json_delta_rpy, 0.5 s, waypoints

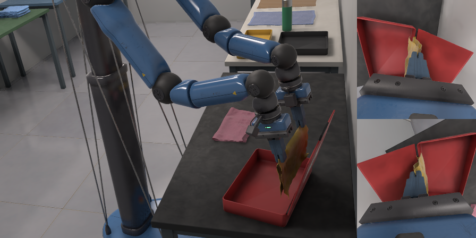R 664 -300 212, 24 -1 -97, -97 4 -24, 2. L 673 -97 210, 24 -1 -97, 97 -4 24, 2. Base. Camera 934 -1309 923, -44 76 -48, 89 44 -11

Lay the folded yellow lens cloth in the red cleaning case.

{"right": {"position": {"x": -39.7, "y": -4.5, "z": -102.0}, "rotation": {"roll": -0.2, "pitch": -4.4, "yaw": -0.9}, "grip": 0.00}, "left": {"position": {"x": -38.3, "y": -4.4, "z": -100.7}, "rotation": {"roll": 0.0, "pitch": -4.2, "yaw": -0.7}, "grip": 0.00}}
